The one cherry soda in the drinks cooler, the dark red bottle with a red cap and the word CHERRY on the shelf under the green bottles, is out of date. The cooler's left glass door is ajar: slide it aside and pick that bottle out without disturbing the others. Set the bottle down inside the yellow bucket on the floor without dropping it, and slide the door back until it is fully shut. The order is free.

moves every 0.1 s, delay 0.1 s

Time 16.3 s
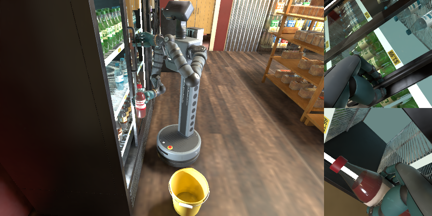C533 R472635483487506401401500513054t514512624i520580625m504581625r487584622l472582609e490641591 L461559519402512484516500401004t515468624i521449624m504449623r488449621l473448609e548594473

R509499498 L495500442500493499500
L496499440501493499500
L496499440501493500500
L496500440501493500500
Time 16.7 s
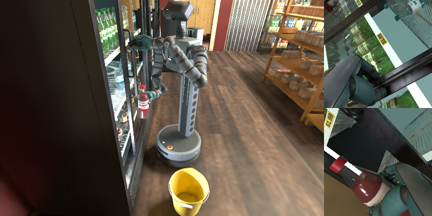C533 R474636482489506401401500511054t514512624i520580625m504581625r487584622l472582609e491642590 L459559495404512476524499403003t515468624i521449624m504449623r488450621l473448609e556595471

R500499501 L497499441501493500500
L497499441501493500500t503469487i498524485m501509494r500504498
Rt504539490 L497499441501493500500
L497499441501493500500
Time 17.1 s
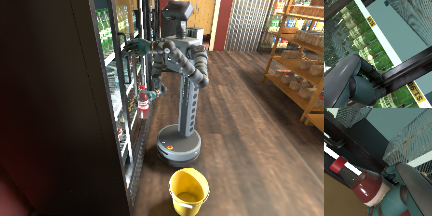C533 R474636483489506401401500511054t514512624i520580625m504581625r487584622l472582609e491642591 L458559471406512468532499405003t516468624i521450624m506450623r488450621l473448609e556595471

L498499441501493500500
L499499441501493499500
L499499443501493500500
L499499447500494500500
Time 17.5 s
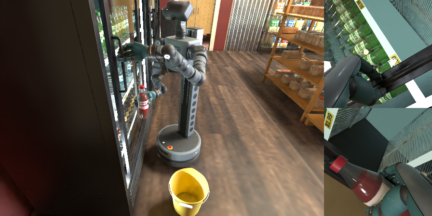C533 R474636483489506401401500511054t514512624i520580625m504581625r487584622l473582609e491642591 L456559447409512461539500408002t516468624i521451623m507450622r487450621l473448609e551590471

L500499456500495500500
L501499466501495500500
L503499479
L504499488
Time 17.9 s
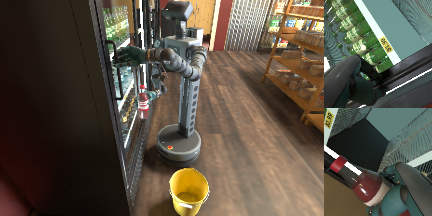C533 R474636482489506401401500511054t514512624i520580625m504581625r487584622l473582609e491642591 L455559432411512457544500410002t515468624i521451623m507450622r487451621l473448609e545583471

L504499494500498500500
L504499494
L504499494501498500500
L504499493
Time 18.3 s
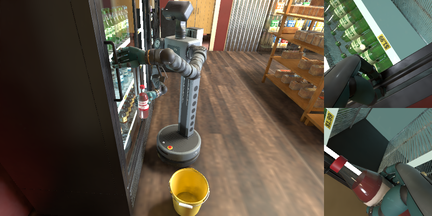C533 R474636483489506401401500511054t514512624i520580625m504581625r487584622l473582609e491642591 L454559430411512456544499410002t516467624i521451623m507450622r487451621l473448609e544582471

L504499494
L504499494
Ri501480497r500495499l500496501 L504499495
L504499494501498500500
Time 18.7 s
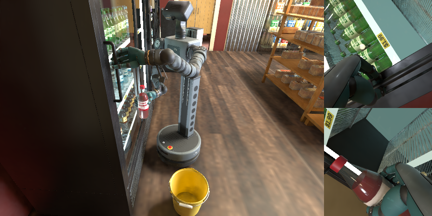C533 R474636483489506401401500511054t514512624i520580625m504581625r487584622l472582609e491642591 L454559429411512456544499410001t516467624i521451623m507450622r487451621l473447609e543580472

hold
Rl501498500
hold
Lt503472488l501504498
